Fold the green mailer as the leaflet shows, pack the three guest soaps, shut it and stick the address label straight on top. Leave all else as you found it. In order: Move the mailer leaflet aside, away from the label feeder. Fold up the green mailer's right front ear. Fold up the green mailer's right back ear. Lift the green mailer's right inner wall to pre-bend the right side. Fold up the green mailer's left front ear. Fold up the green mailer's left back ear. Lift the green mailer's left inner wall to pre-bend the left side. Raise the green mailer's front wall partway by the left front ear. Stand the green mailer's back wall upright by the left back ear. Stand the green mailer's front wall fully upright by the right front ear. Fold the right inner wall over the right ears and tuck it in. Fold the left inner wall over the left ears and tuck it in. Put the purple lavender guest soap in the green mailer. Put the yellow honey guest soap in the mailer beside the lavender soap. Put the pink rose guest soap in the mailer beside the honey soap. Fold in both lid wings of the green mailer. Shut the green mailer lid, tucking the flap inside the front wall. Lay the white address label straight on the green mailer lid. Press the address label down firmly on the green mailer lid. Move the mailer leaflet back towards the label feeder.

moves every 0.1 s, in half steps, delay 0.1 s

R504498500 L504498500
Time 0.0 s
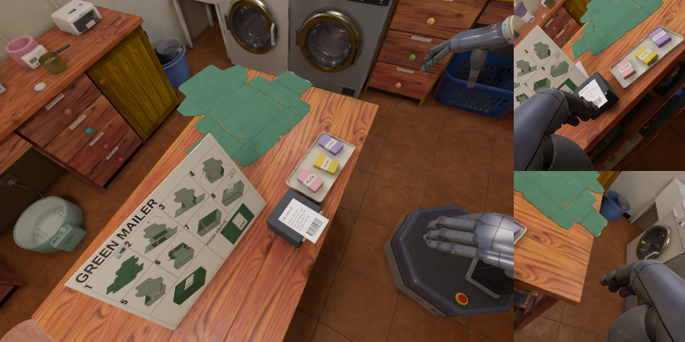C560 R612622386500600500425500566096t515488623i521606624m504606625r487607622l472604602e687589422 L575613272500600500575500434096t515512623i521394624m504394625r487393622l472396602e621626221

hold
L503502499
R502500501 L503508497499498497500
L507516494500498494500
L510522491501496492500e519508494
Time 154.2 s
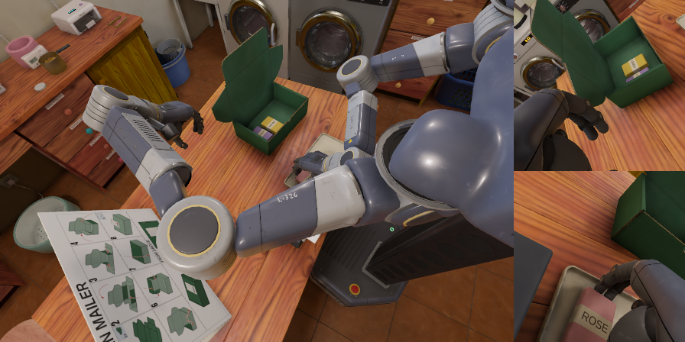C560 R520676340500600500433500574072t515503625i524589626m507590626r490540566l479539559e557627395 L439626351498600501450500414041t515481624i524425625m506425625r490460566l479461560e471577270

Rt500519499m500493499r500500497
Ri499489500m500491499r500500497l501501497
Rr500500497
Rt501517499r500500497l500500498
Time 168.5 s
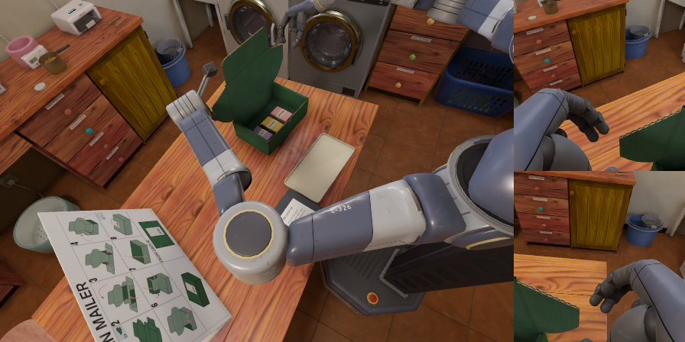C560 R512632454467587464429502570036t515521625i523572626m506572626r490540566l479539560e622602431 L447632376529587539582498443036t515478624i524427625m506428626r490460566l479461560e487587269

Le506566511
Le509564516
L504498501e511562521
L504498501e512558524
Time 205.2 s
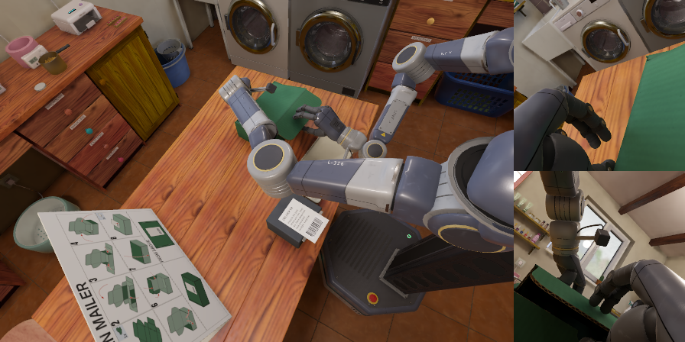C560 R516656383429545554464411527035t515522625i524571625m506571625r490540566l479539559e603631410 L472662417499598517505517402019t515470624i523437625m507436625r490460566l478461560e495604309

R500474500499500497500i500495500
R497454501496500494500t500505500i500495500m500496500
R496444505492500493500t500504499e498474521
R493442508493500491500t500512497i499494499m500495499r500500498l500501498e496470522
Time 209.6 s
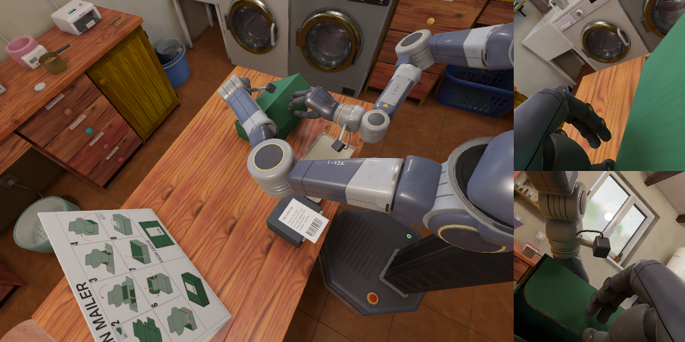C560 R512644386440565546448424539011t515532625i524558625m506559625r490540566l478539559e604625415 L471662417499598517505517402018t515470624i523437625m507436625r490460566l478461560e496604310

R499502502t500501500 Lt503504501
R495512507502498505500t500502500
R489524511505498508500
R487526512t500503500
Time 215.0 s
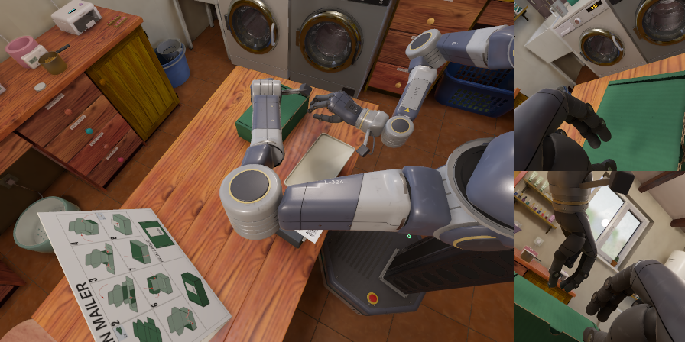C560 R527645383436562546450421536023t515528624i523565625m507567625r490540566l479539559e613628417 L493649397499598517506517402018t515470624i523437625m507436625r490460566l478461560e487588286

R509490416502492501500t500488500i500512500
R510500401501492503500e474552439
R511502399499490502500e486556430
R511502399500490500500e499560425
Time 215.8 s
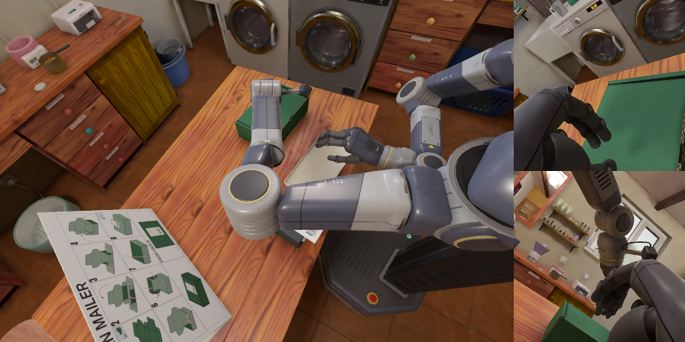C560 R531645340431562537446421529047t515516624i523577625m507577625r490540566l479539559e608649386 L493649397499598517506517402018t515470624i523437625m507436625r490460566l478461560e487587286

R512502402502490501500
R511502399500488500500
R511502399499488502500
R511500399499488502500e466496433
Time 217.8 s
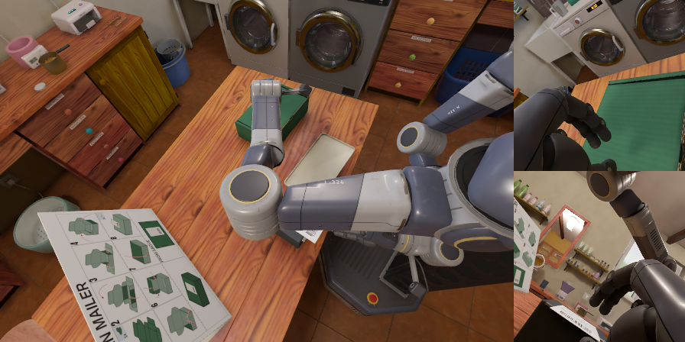C560 R529661295417548528455412516030t515524624i523570625m507568625r490540566l479539559e598651353 L493649397499598517506517402018t515470624i523437625m507436625r490460566l478461560e487587286

R465510512t500504500i500496500m500495500
R468500511t500504500i500496500m500495500
R475498510t500504500i500496500m500495500
R489498506t500505500i500496500m500495500
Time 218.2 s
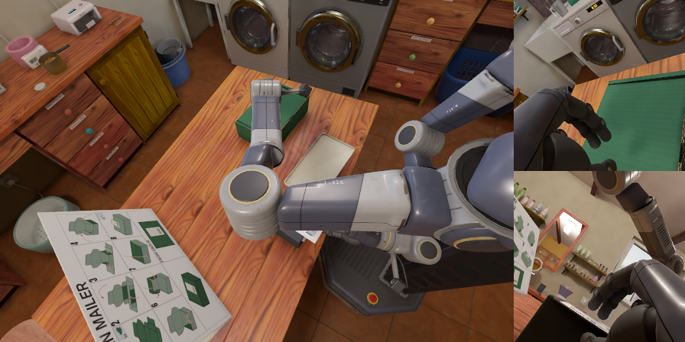C560 R522662298416547529456412515020t515528624i523565625m507562626r490540566l479539559e596650354 L493649397499598517506517402018t515470624i523437625m507436625r490460566l478461560e487587286

Rt500504500i500496500m500494500
Rt500505500i500496500m500494500
Rt500505500i500496500m500494500
Rt499505500i500495500m500494500
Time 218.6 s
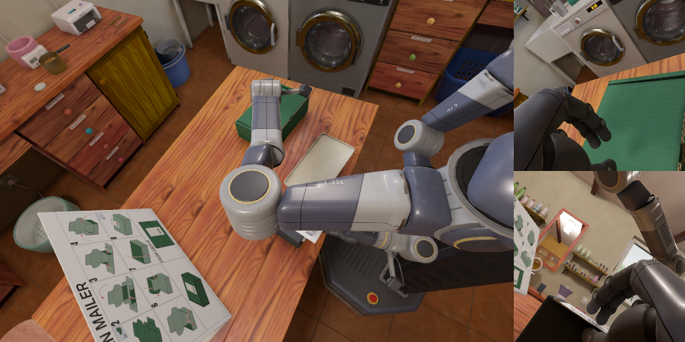C560 R521662298416547529456412515008t516534625i523560625m507555626r490540566l479539559e596650354 L493649397499598517506517402018t515470624i523437625m507436625r490460566l478461560e487587286

Rt499505500i500495500
Rt500505500i500495500m499499499
Rt500500499i500495500
Rt500501500m499497499
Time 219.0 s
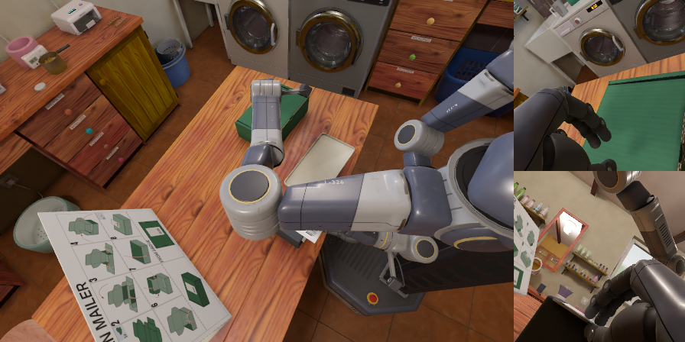C560 R521662298416547529456412515002t515538625i524554626m506554626r490540566l479539559e596650354 L493649397499598517506517402018t515470624i523437625m507436625r490460566l478461560e487587286

R502498501t500507498i499498499m500493498r500500499
R504484500499500502500t501515495i499496497m500491496r500500497l500500497
R505468498t502519493i498494497m499490495
R510448497500500504500i499493497r500500497
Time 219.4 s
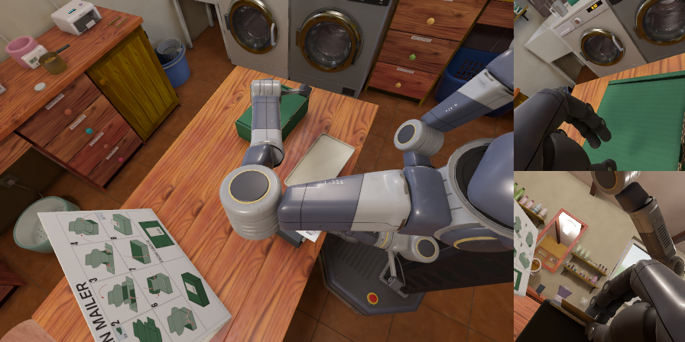C560 R521659298416546529456411515000t515542624i523554625m507551626r490540564l479539557e596650355 L493649397499598517506517402018t515470624i523437625m507436625r490460566l478461560e487587286

R512430496502500507500t501514495i498492497m499491495r500500497l501501498
R512416496503500508500l501501498
R512416496503500508500r500500497l501501498
R509448499l500500498
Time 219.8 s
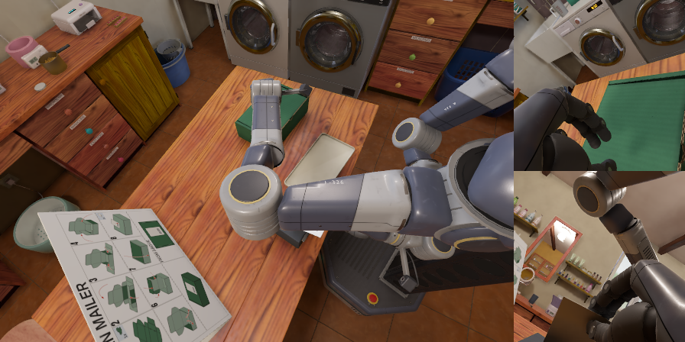C560 R523642297414542529460409513000t515542624i523553625m507551626r490540561l479540555e594649355 L493649397499598517506517402018t515470624i523437625m507436625r490460566l478461560e487587286

R504482501r500501497l500500498
R502496501
Rr500501498l500501498
R503500503499500502500 Lt500496500i501503500m500504500
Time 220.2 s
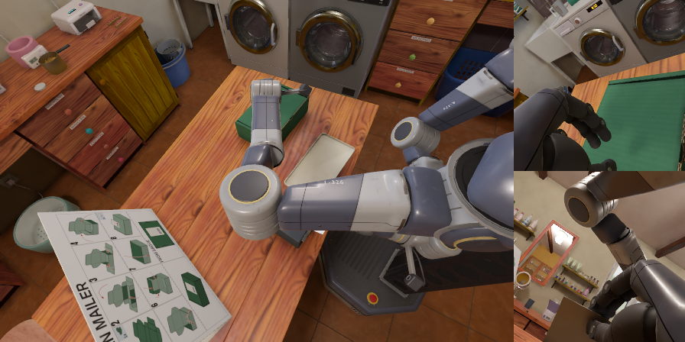C560 R524640297414541529461409513000t515542624i523553625m507551626r490541558l479541552e594649355 L493649397499598517506517402018t515470624i523437625m507436625r490460566l478461560e487587286

R499500525499500504500e506504524 Lt500495500i501504500m500505500
R493498551r499501499l500501499 Lt500495500i500504500m500505500
R487498574497502503500 Lt500495500i500504500m500505500
R484498588496502505500 L502496501t500496500i500504500m500505500
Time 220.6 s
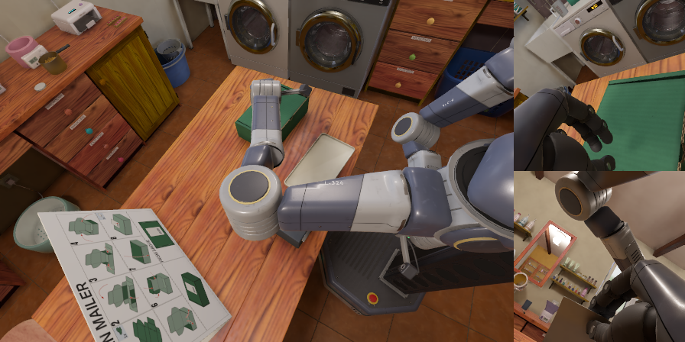C560 R522640307413540529463408514000t515542624i523553625m507551626r490542556l478542551e599651363 L493649397499598517506517402008t515464624i524441625m507442625r490460566l478461560e487587286

R483496594496502505500r500501499 L494478504500504500500t500496500i500504500m500505500
R485496595496502505500 L483462511497512501500t500495500i500505500m500506500
R483498594496504505500e571512538 L466470521497522501500t500495500i500505500
R483498596496504505500e563506531 L453486527496530500500i500505500
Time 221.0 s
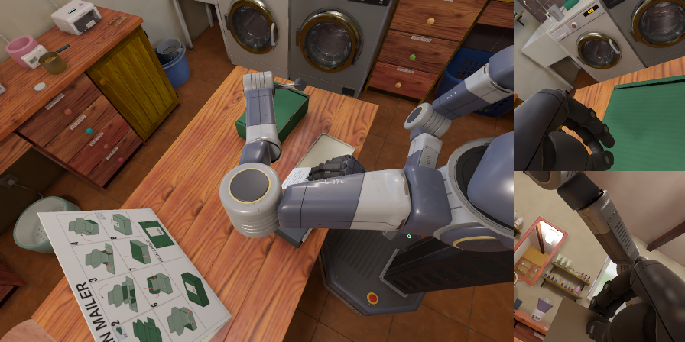C560 R518639327412538529466408518000t515542624i523553625m507551626r490543556l478542551e614655374 L488643399500599516498516401000t515459625i524447625m507448626r490460566l478461560e487589288

R482498598e554502533 L453496527496532500500t500493498i499503499m499504498l500500499
R482498598497504503500e535494543 L464498522497526501500t501484494i498506497m499508496r500500498l500500497
R482496598496504505500 L482498513500514500500t501492497i499502499m499504498r500500497l501500497
R484496597496504505500 Lt500496499i500501500m500502499
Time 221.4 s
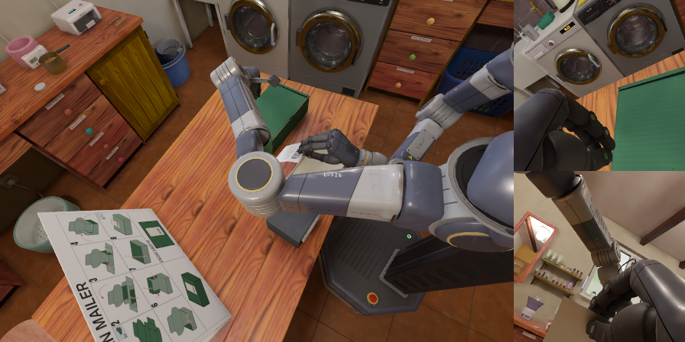C560 R513639348412536530469407521000t515542624i523553625m507551626r490543556l478542551e622654383 L480643404503599514480514403000t515456624i524449625m506450625r490460564l479461557e489594297

R484496597496502505500 Lr500500497l501499498
R483496596496502505500 L501498496t500496499l500499498
R483498596497504503500 Lr500499498
R483498594497504503500 Lt500496499
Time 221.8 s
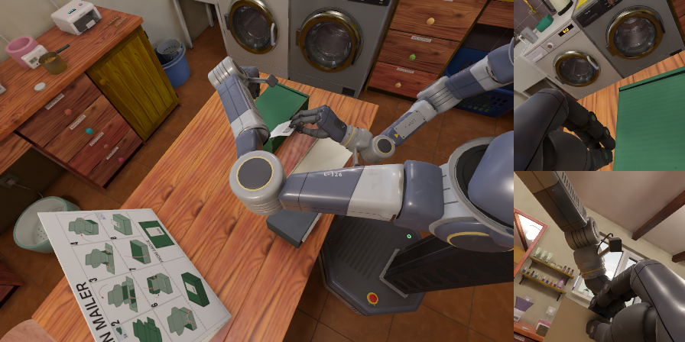C560 R509638370411534530473407524000t515542624i523553625m507551626r490543556l478542551e625649395 L480643404503599514480514403000t515457625i524448626m506449626r490459561l479460555e489594297

R483496594496504505500 Li499501499r500499500
R483494594496502505500 Ll500500501
R484496592497502503500
R485496590497502503500t500513495 Lt501496498
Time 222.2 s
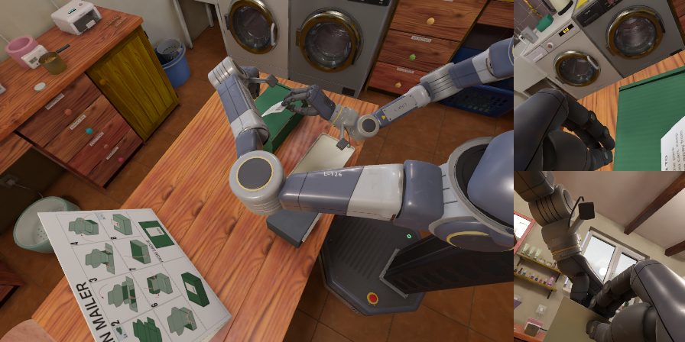C560 R505638391411532531476407527000t515542624i523553625m507551626r490543556l478542551e627643404 L480643404503599514480514403000t515457625i523448625m506449626r490459561l479460556e489594297

R486498582497502503500
R486496570497502503500 Ll500500499
R490496554497502503500
R494498538
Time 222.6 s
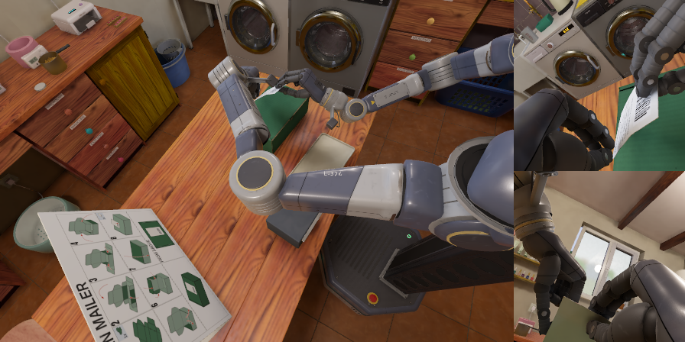C560 R501637407410531531478407530000t515542624i523553625m507551626r490543556l478542551e627639409 L480643404503599514480514403000t516457624i523448625m506449626r490459561l478460555e489594297

R498498521
R502498507500502500500 Lt500496499
hold
hold
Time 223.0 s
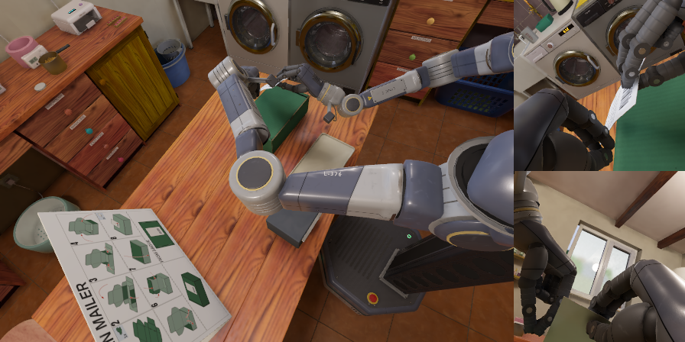C560 R501637410410531532478407531000t515542624i523553625m507551626r490543556l478542551e627639409 L480643404503599514480514403000t515457624i523448625m506449626r490459561l478460555e489594297

Li500502500
hold
R501498496
hold
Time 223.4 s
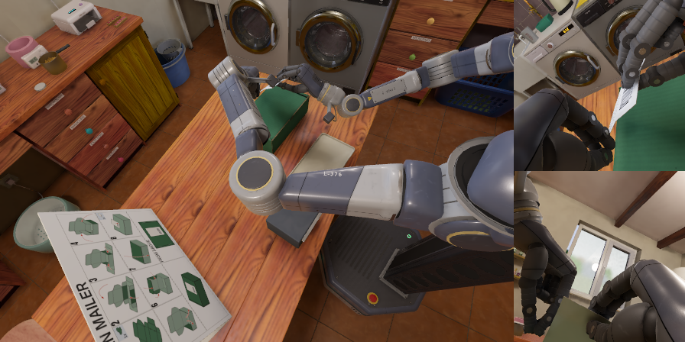C560 R501637409410531532478407531000t515542624i523553625m507551626r490543556l478542551e626639409 L480643404503599514480514403000t515457624i524448626m506449626r490459561l478460555e489594297

R501498498
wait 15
Rt499512495
hold
hold
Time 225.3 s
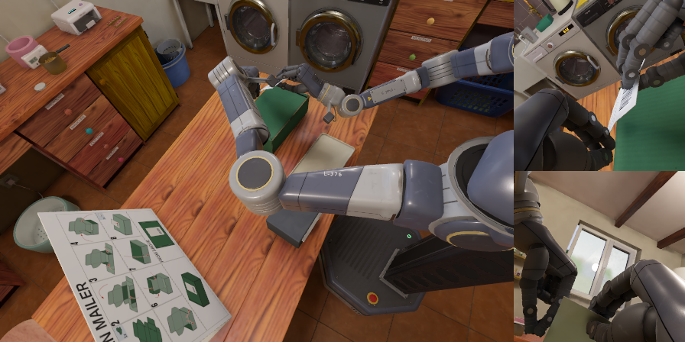C560 R501637409410531532478407531000t515542624i523553625m507551626r490543556l478542551e626639409 L480643404503599514480514403000t515457624i524448626m506449626r490459561l478460555e489594297

hold
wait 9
R502514494505500498500
R501530492511500494500
R504536491
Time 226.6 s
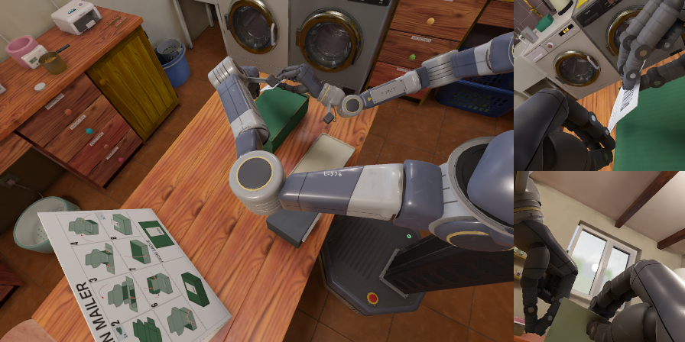C560 R501640409411532533477407528000t515541624i523553625m507551626r490543556l478542551e626639409 L480643404503599514480514403000t515457624i524448626m506449626r490459561l478460555e489594297

R507536492 L504500501
R513532488502500501500 L512510513
R518528486 L522520526
R520528486 L528524534
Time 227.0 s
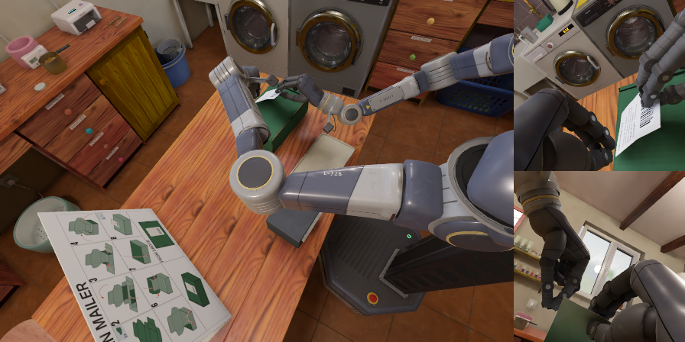C560 R502647406411532533476406525000t515541624i523553625m507551626r490543556l478542551e627640407 L481644406503599514480514403000t515457624i524448626m506449626r490459561l478460555e490595300

R520530488 L528524534
R517528489 L523520528
R512524490 L518516520
R507514494 L511508511
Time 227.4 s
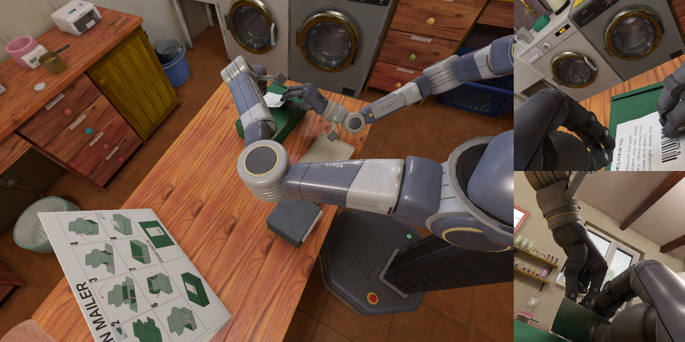C560 R506654404411532533476406525000t515541624i523553625m507551626r490543556l478542551e629642406 L487650413503599514480514403000t515457624i524448626m506449626r490459561l478460555e492598306

R503504497
hold
hold
hold
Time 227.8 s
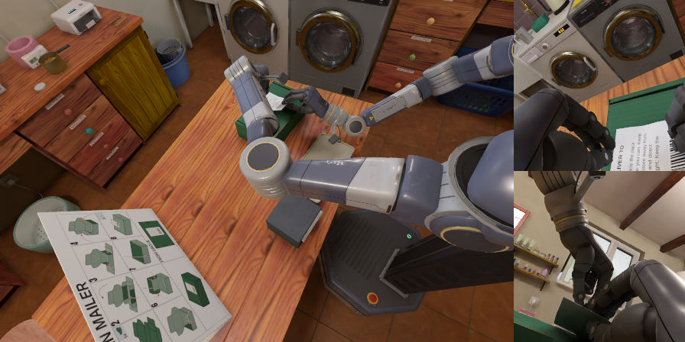C560 R506655404411532534476406525000t515541624i523553625m507551626r490543556l478542551e629642405 L487650414503599514480514403000t515457624i524448626m506449626r490459561l478460555e493598306

hold
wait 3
R504498501500494500500
R505498504500492500500 L503502497
R505498504500494500500 L505518498e502506505
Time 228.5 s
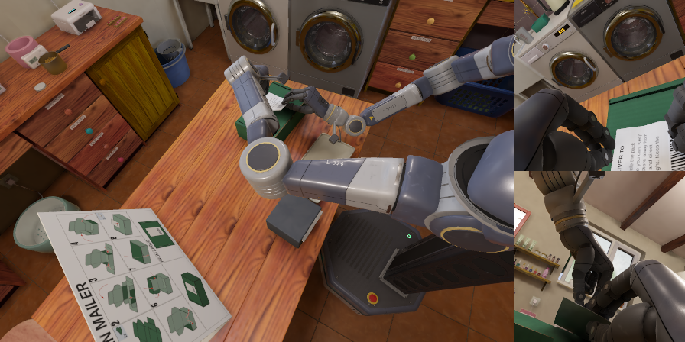C560 R507655404411532531475406525000t515541624i523553625m507551626r490543556l478542551e629641407 L487650414503599514480514403000t515457624i524448626m506449626r490459561l478460555e493598306

L506536496e504514506
L506538496500502500500
R501500498 L506528496
L503514497
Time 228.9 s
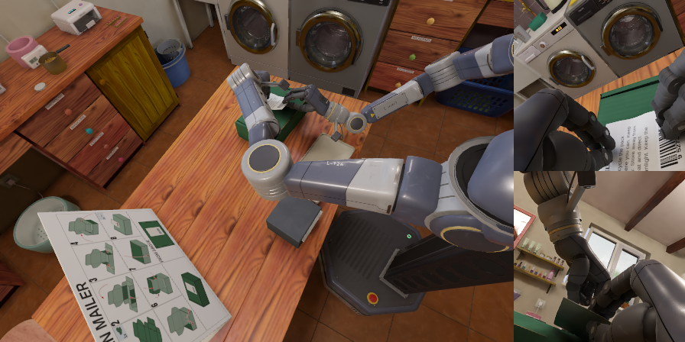C560 R507655404410532530475406524000t515541624i522552625m507551626r490543556l478542551e630640408 L488657414503599514479514403000t515457624i524448626m506449626r490459561l478460555e493601306

Lt500492497i499503498m499504497
Lt501483493i498508496m499509495r499500499
Lt503476489i497512495m499513493r499500498l500500498
Rt500510496i500496498m499493496 Lt503477489m499511494r500500497l500499498
